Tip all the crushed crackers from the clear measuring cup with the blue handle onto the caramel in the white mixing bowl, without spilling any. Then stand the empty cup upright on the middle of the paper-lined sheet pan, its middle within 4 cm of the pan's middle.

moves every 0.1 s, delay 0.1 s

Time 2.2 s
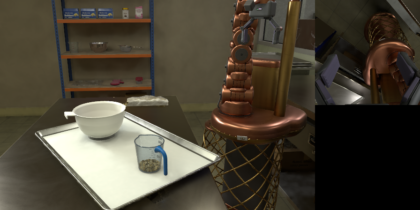C518 R590520487500600500426500568096e599461544

hold
R497504497499501501500
R492510494498502502500
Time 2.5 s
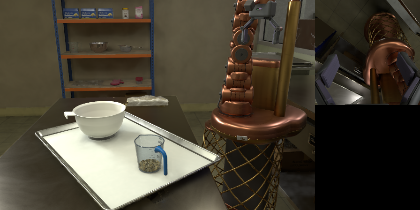C518 R589521487500600500427500568096e599462544

R484520488497503504500
R477529482496504506500
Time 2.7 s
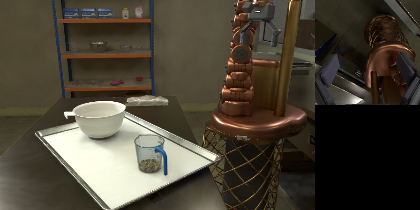C518 R586525485497600498428499570096e599463543

R472536477494505508500
R469538476493506509460
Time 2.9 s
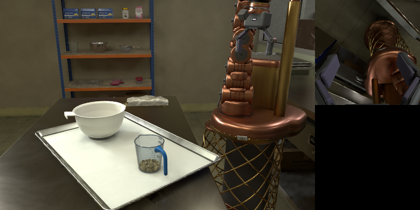C518 R580532480491599495431498572096e599465540

R469539476493507509460
R469539476492507510460
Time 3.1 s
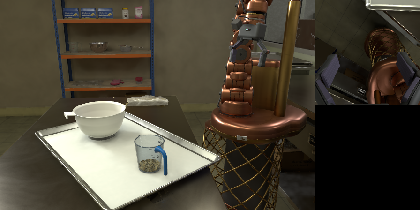C518 R573541474485598491435497576093e599468536

R468538477492506510460
R468537477492506510460
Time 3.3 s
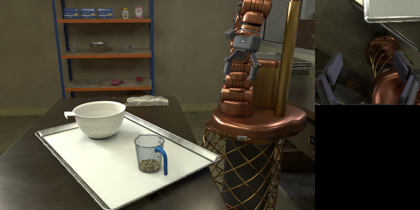C518 R567549470478597487439496579078e600472532

R467537477492507511460
R468538478491507511467
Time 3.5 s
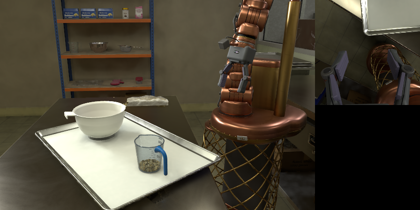C518 R560557465470594484443496582060e600477526

R467537478491507511500
R467538478491507511500
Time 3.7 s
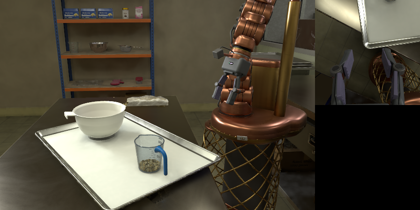C518 R553566460462590481448496585041e601482520

R467537477491507511500
R467537478491507511500
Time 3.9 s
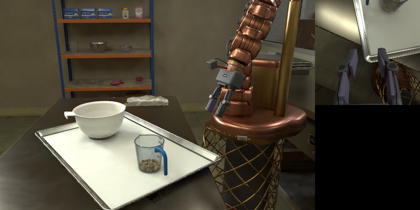C518 R546573455454586478453497588036e602489513

R466537479491508512500
R466536481490508512500
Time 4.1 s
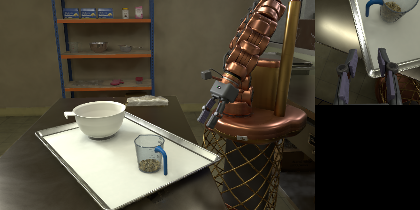C518 R538581450446581476459499591036e604498505

R472530484492506510500
R480522489494504507500
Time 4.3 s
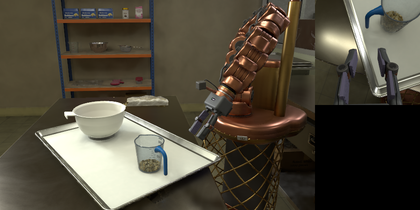C518 R532588447439575475463501593036e605508499

R489512494496502505500
hold
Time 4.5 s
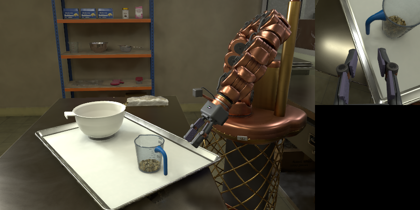C518 R529591445435572474465502594036e605513497

hold
R500500500
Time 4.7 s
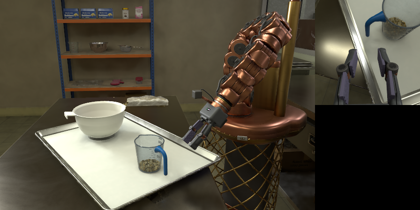C518 R529591445435571474465502594036e606513497

hold
R498502500
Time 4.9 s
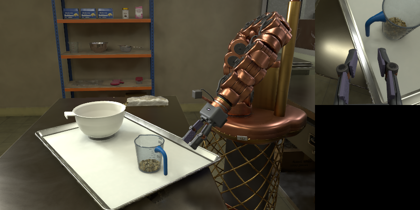C518 R529591445435571474465502594036e606513497

R493506498
R486513494
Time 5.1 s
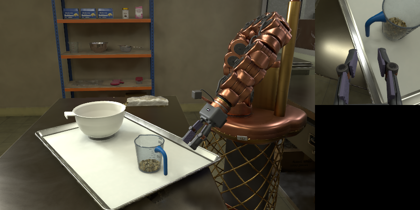C518 R528592445435571474465502594036e605514496

R477521490
R472526488
